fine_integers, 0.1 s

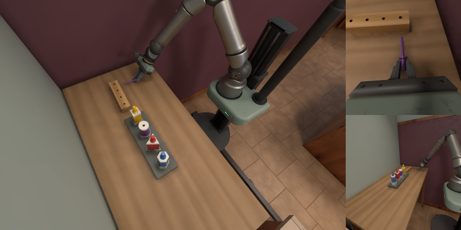R 488 -335 19, 61 -1 -79, -1 -100 0, 15. Base. Camera 731 346 788, -32 -40 -86, -84 54 6
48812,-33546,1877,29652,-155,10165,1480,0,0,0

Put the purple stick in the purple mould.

48811,-33546,2576,29643,-165,10170,45,0,9,0
